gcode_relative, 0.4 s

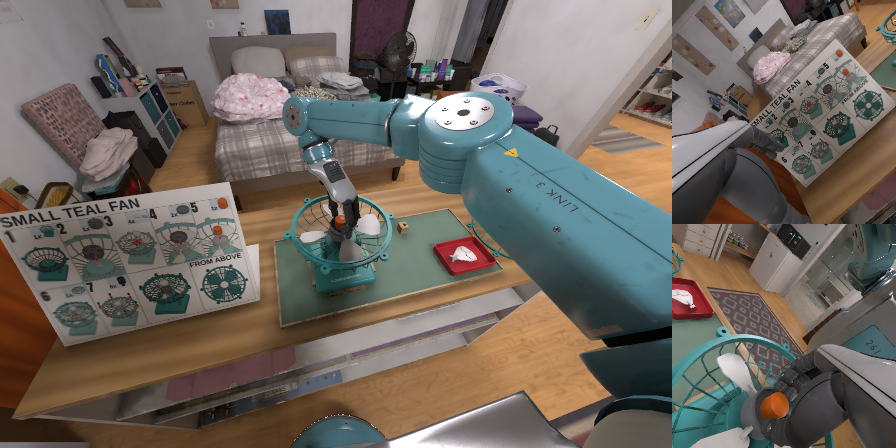R 510 -121 191, -1 0 -100, -95 -31 1, 32, tips 15 23 124, 24 71 126, 6 71 125. L 300 427 317, 0 0 -100, -100 0 0, 96, tips 15 12 123, 21 -106 124, 4 -106 125. Base. Head -14 46. Camera 160 -20 549, 68 -17 -72, -25 -97 0

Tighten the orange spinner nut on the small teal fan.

T1 G91 G1 X0.0 Y-0.8 Z0.1 A0.0 B-0.1 C-9.7 S10.2
T1 M100 (thumb) -0.1 11.5 0.2
T1 M100 (index) -0.2 -13.5 0.8
T1 M100 (middle) 0.0 -12.3 0.0
